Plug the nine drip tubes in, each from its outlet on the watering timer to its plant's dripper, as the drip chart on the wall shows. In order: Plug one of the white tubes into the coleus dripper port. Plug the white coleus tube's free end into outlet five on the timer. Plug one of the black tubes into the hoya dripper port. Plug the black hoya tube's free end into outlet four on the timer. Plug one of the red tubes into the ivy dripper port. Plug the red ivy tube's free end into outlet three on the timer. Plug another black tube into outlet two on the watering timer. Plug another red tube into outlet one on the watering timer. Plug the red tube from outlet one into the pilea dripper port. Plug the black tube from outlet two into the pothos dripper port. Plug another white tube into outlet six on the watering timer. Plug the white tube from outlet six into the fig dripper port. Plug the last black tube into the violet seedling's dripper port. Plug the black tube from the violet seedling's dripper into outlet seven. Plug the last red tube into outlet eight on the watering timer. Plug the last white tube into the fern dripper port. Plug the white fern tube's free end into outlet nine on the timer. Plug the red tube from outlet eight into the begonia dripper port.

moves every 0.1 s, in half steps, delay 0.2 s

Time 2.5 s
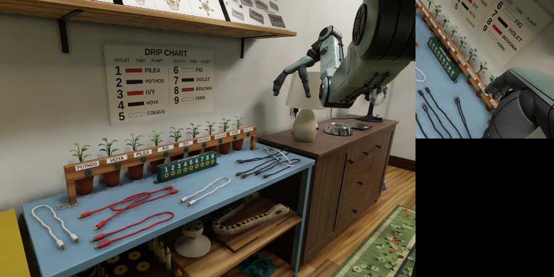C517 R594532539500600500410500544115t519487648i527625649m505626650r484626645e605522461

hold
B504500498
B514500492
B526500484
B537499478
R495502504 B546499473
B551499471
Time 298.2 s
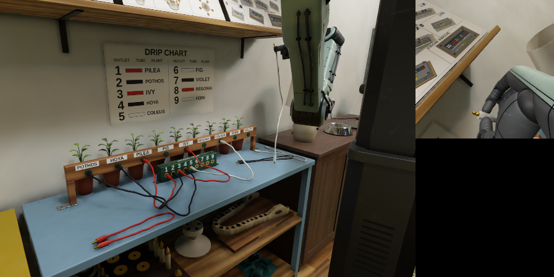C517 R574486554411518541542503591000t519542629i524567631m508554576r487552567e578534446

hold
hold
hold
hold
hold
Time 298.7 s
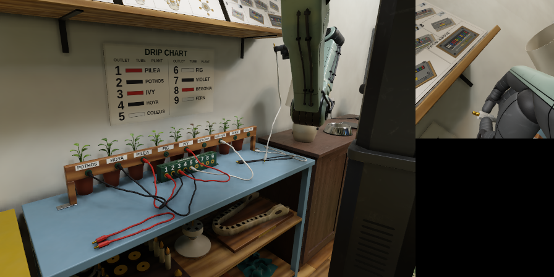C517 R574486554411518541542503591000t519542629i524567631m508554576r487552567e578534446

hold
hold
hold
hold
hold
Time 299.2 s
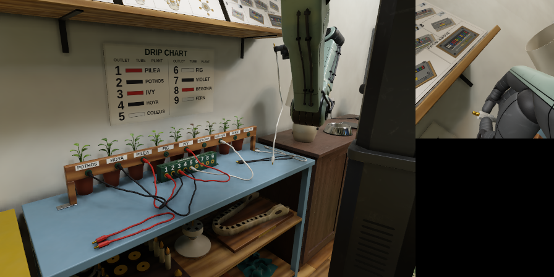C517 R574486554411518541542503591000t519542629i524567631m508554576r487552567e578534446

hold
hold
hold
hold
hold
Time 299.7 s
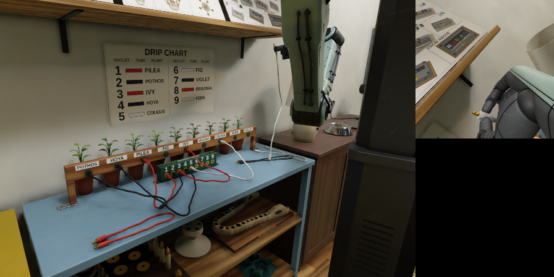C517 R574486554411518541542503591000t519542629i524567631m508554576r487552567e578534446

hold
hold
hold
hold
hold
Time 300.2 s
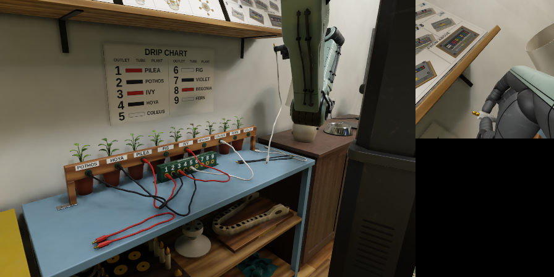C517 R574486554411518541542503591000t519542629i524567631m508554576r487552567e578534446

hold
hold
hold
hold
hold
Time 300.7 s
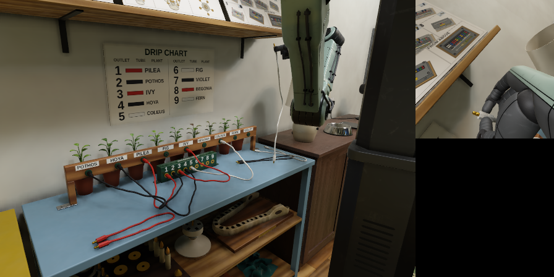C517 R574486554411518541542503591000t519542629i524567631m508554576r487552567e578534446

hold
hold
hold
hold
hold
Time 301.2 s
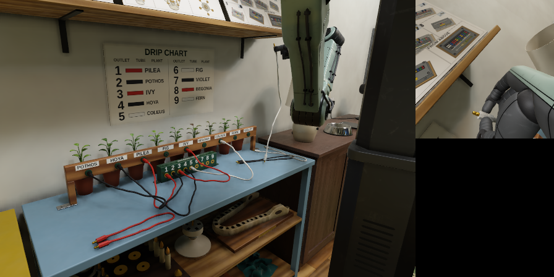C517 R574486554411518541542503591000t519542629i524567631m508554576r487552567e578534446

hold
hold
hold
hold
hold
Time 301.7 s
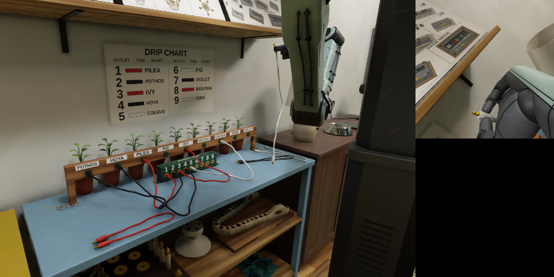C517 R574486554411518541542503591000t519542629i524567631m508554576r487552567e578534446

hold
hold
hold
hold
hold
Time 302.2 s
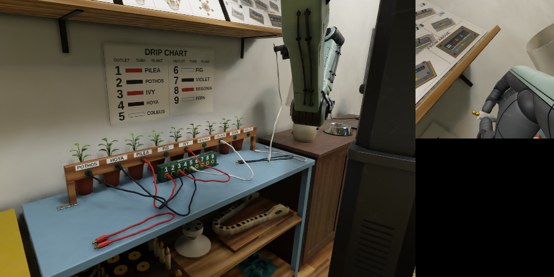C517 R574486554411518541542503591000t519542629i524567631m508554576r487552567e578534446

hold
hold
hold
hold
hold
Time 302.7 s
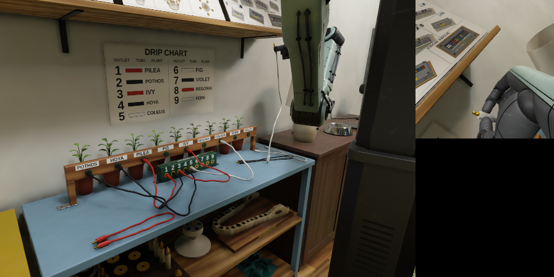C517 R574486554411518541542503591000t519542629i524567631m508554576r487552567e578534446

hold
hold
hold
hold
hold
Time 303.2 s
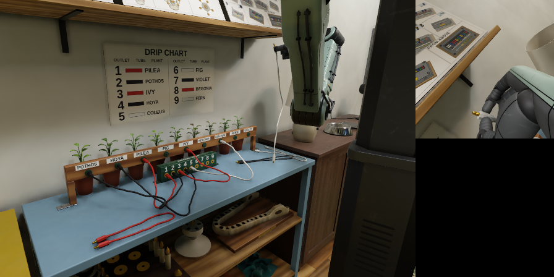C517 R574486554411518541542503591000t519542629i524567631m508554576r487552567e578534446

hold
hold
hold
hold
Rt504511495
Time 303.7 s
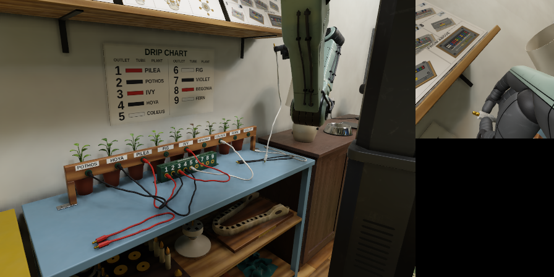C517 R574486554411518541542503591000t519542629i524567631m508554576r487552567e578534446

hold
hold
hold
hold
hold
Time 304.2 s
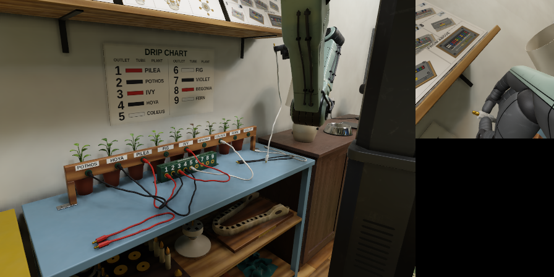C517 R574486554411518541542503591000t520542629i524567631m508554576r487552567e578534446

hold
hold
hold
hold
hold
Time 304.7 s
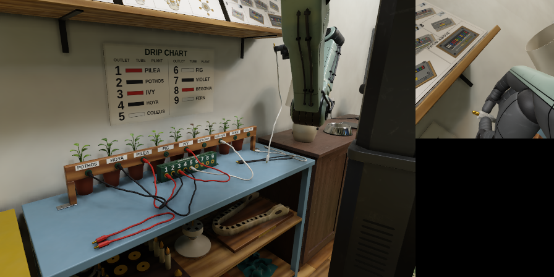C517 R574486554411518541542503591000t520542629i524567631m508554576r487552567e578534446

hold
hold
hold
hold
hold
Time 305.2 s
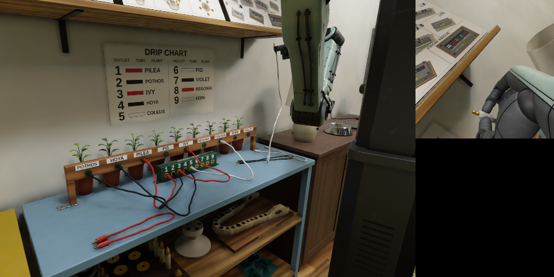C517 R574486554411518541542503591000t520542629i524567631m508554576r487552567e578534446

hold
hold
hold
hold
R472500492500502500500
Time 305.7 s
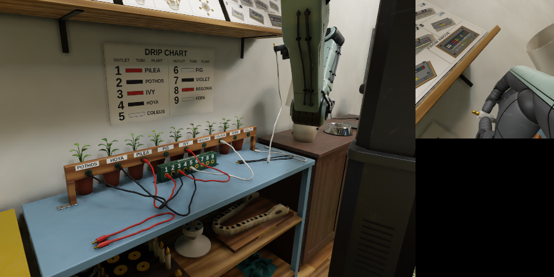C517 R574486554411518541542503591000t520542629i524567631m508554576r487552567e578534446

R444502482498502501500
R418506474497502503500t502511495
R404506470497504503500i502489494
R400506469496504501500
R402506469497502503500t502513494i503487493
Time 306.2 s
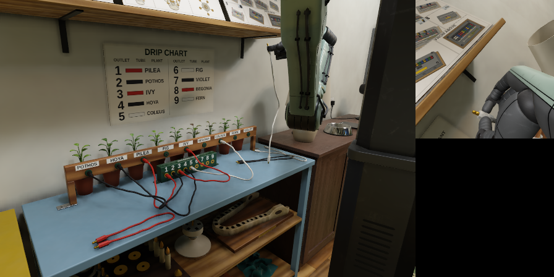C517 R560487550411518543544505590000t520542629i524567632m508554576r487552567e569540441

R402506469497502503500t502515492i503485491
R399506467496502501500t503517491i503484490
R399506467496502501500t503513494i500488493r500500499
R400508469497502503500
R402514469494502502500t503511495i501489494
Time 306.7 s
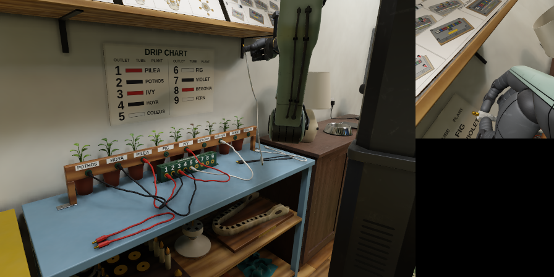C517 R533488541413518545547509588000t519542629i526567632m508554576r487552567e554546433

R407524467493502498500t503510495i501490494
R418544468489504493500r500500501
R434564471484506488500t503513494i502488493
R459580477480506483500t503512494i503489493
R482592483479506480500
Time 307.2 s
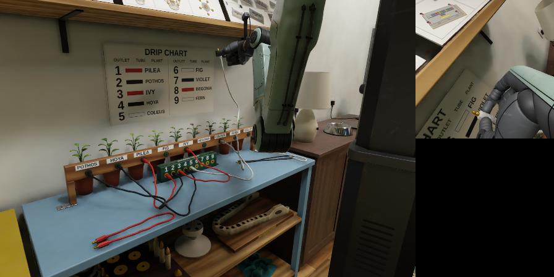C517 R508497533415524547551514585000t519542629i524567632m508554576r487552567e544550423

R498598486477504480500t503513494i503487492
R507598489477504480500i501489493
R510598491477504480500t503512495i499490494
R510598491474504479500t503513494i499488493
R508598491474504479500t504515492i500486491
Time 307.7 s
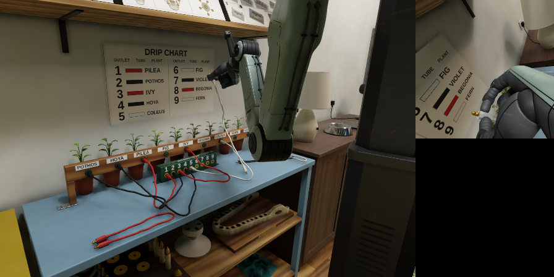C517 R505524528424548544559521578000t519542629i528567632m508554576r487552567e543552414

R508600491475502481500t505517491i503484489
R510600491476502483500t505519490i503482488
R510598493476504483500t505520489i502481488
R508598493476504483500i504481487
R508598493474502483500
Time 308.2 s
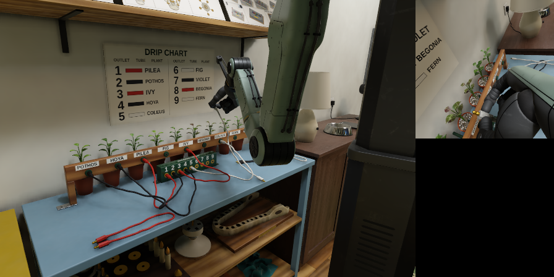C517 R508550525435568534565527571000t519542629i525567632m508554576r487552567e543552411

R507598496474500485500
R506600498477500488500
R503602501479500492500
R499602504480500496500
R495602510483500499500
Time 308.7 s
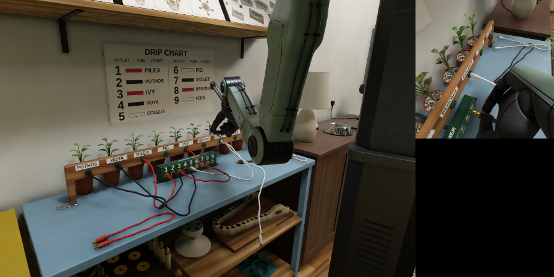C517 R511582523446583515570535563000t519543629i524567632m508554576r487552567e542552413

R492600513486498502500
R485596511489498504500
R475586508491500505500
R458562495495500504500
R446534484499500503500
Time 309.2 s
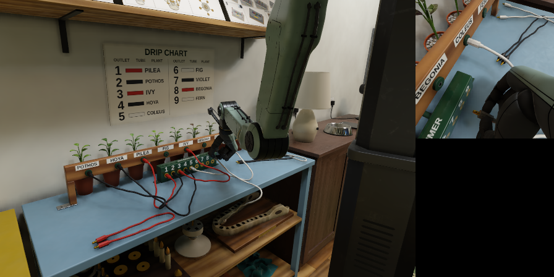C517 R508607525445584502569544558000t519543629i524567632m508554576r487552567e540551419

R445516478
R453508477t504518491i504482488
R473502488t503514493i503486491m500500499r500501499
Rt504510495i502490494
hold
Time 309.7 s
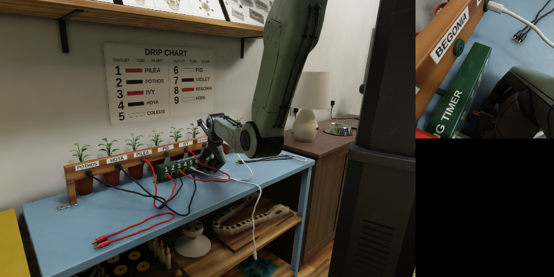C517 R495618521443582500568547557000t519542629i524567632m508554576r487552567e537550419

hold
R500500500500502500500m500500501r500499500
hold
hold
hold
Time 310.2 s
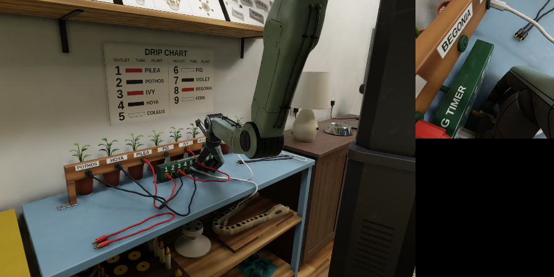C517 R494617521443582500568547557000t521542629i524567632m508554575r487553567e537550419

hold
hold
hold
hold
hold
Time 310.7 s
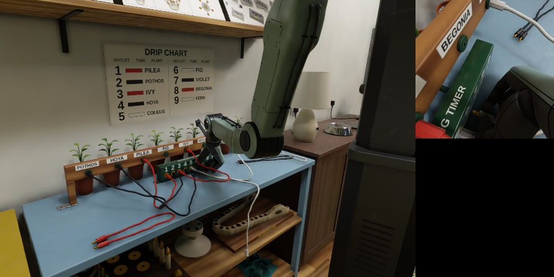C517 R494618521443582500568547557000t521542629i524567632m508554576r487552567e537550419

hold
hold
hold
hold
hold
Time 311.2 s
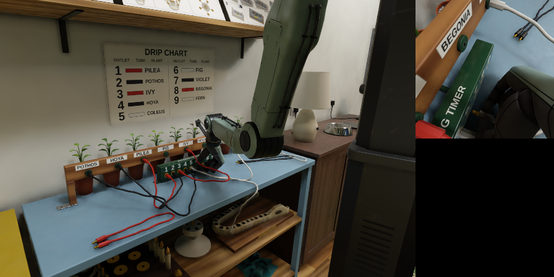C517 R494618521443582500568547557000t521542629i524567632m508554576r487552567e537550419

hold
hold
hold
hold
hold
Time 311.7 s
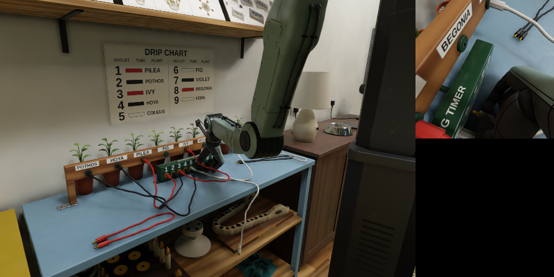C517 R494618521443582500568547557000t521542629i524567632m508554576r487552567e537550419

hold
hold
hold
hold
hold
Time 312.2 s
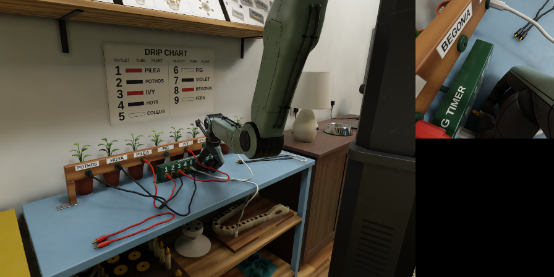C517 R494618521443582500568547557000t521542629i524567632m508554576r487552567e537550419

hold
hold
hold
hold
hold
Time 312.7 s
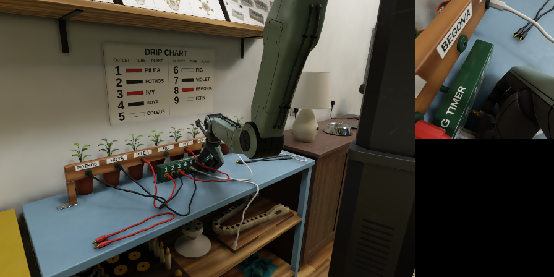C517 R494618521443582500568547557000t521542629i524567632m508554576r487552567e537550419

hold
hold
hold
hold
hold
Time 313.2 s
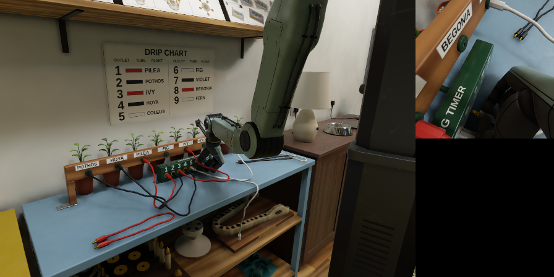C517 R494618521443582500568547557000t521542629i524567632m508554576r487552567e537550419

hold
hold
hold
hold
hold
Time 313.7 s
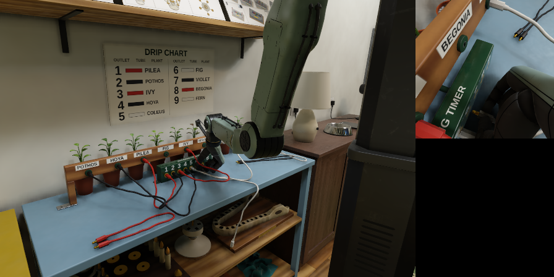C517 R494618521443582500568547557000t521542629i524567632m508554576r487552567e537550419

hold
hold
hold
hold
hold
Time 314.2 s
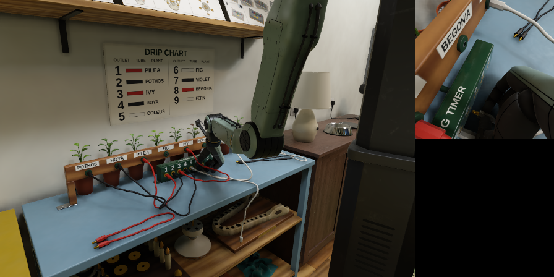C517 R494618521443582500568547557000t521542629i524567632m508554576r487552567e537550419

hold
hold
hold
hold
hold
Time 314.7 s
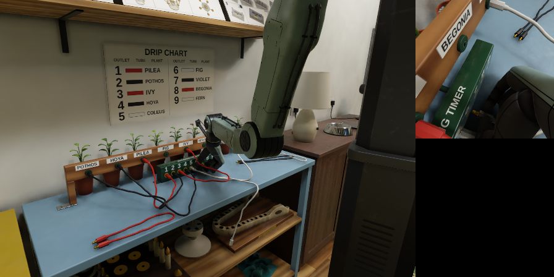C517 R494618521443582500568547557000t521542629i524567632m508554576r487552567e537550419

hold
hold
hold
hold
hold
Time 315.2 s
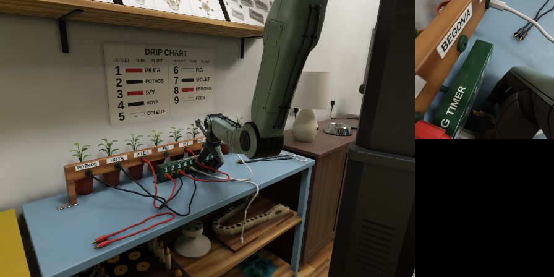C517 R494618521443582500568547557000t521542629i524567632m508554576r487552567e537550419

hold
hold
hold
hold
hold
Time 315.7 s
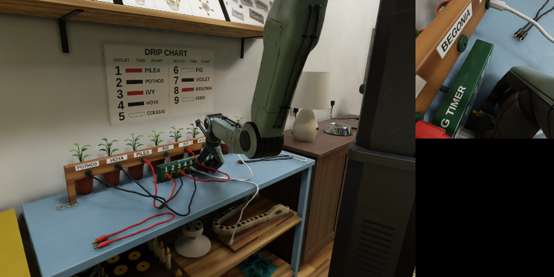C517 R494618521443582500568547557000t521542629i524567632m508554576r487552567e537550419

hold
hold
hold
hold
hold
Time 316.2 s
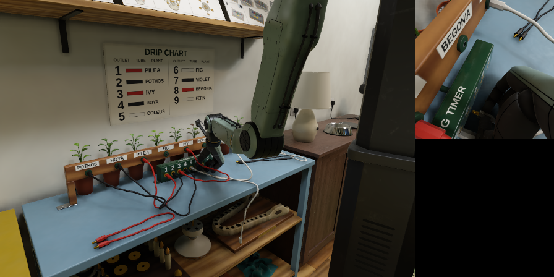C517 R494618521443582500568547557000t521542629i524567632m508554576r487552567e537550419

hold
hold
hold
hold
hold
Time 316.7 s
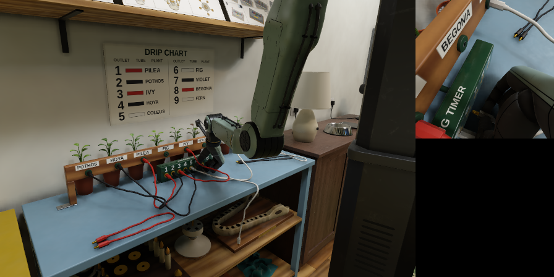C517 R494618521443582500568547557000t521542629i524567632m508554576r487552567e537550419

hold
hold
hold
hold
hold
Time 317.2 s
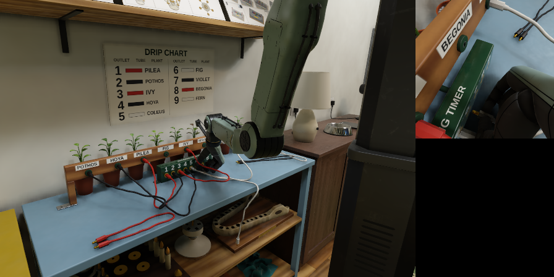C517 R494618521443582500568547557000t521542629i524567632m508554576r487552567e537550419

hold
hold
hold
hold
hold
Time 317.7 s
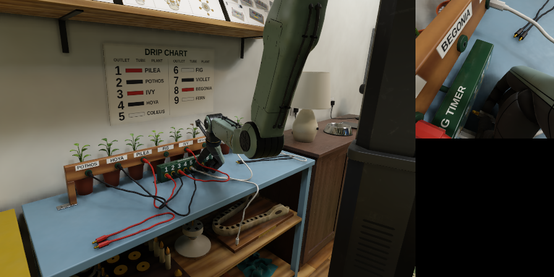C517 R494618521443582500568547557000t521542629i524567632m508554576r487552567e537550419

hold
hold
hold
hold
hold
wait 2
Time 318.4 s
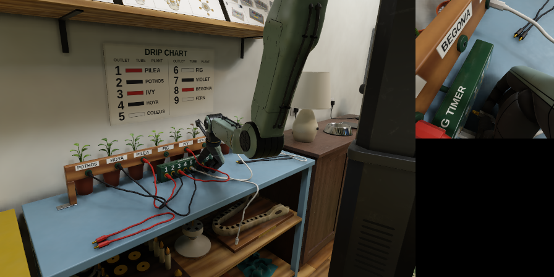C517 R494618521443582500568547557000t521542629i524567632m508554576r487552567e537550419

hold
hold
hold
hold
hold
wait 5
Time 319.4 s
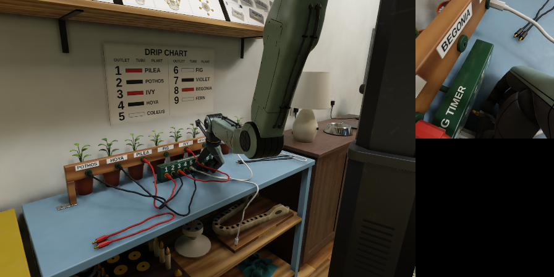C517 R494618521443582500568547557000t521542629i524567632m508554576r487552567e537550419

hold
hold
hold
hold
hold
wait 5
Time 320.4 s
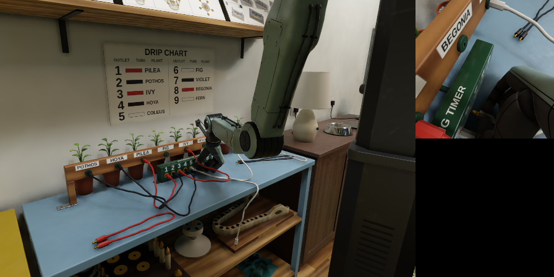C517 R494618521443582500568547557000t521542629i524567632m508554576r487552567e537550419

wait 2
R494498502
R489498506501500502500
R490500507
R492500507503500501500
Rt503513494i503488493r500500501
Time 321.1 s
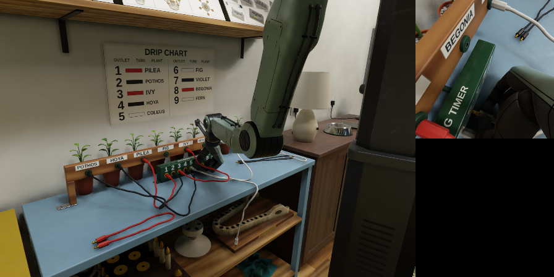C517 R493617521443582500568547557000t521542629i524567632m508554576r487552567e537550420

Rt503515493i503487492
Rt504516492i503485490
Rt503518491i501483489
Rt504519489i502482488
R496500501t505520489i504481488
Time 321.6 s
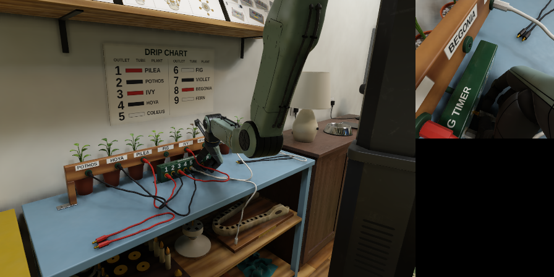C517 R493617522442582501567547557000t520542629i525567631m508554576r487552568e537550420

hold
R495500504
R492502507
R489502510
R487500513
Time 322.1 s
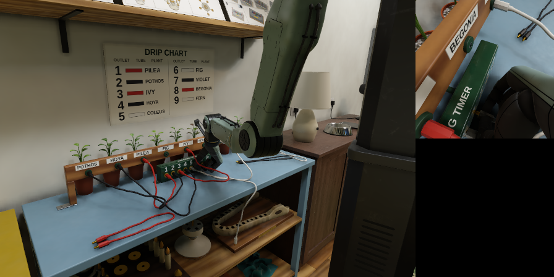C517 R492617522442582501567547557000t520543629i525567632m508554576r487552568e536550420

R483498514
R480496515
R480496515
hold
hold
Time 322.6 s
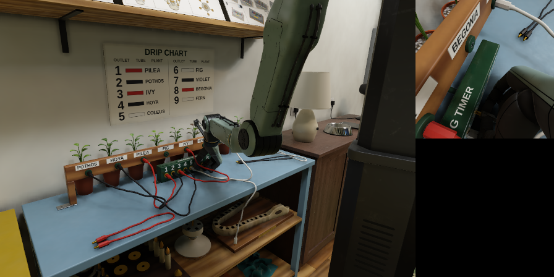C517 R492618523442582501568547557000t518544628i525568632m508554576r487552568e536550421

R487496511
R492496507
R495498504
R496498501
R496498501
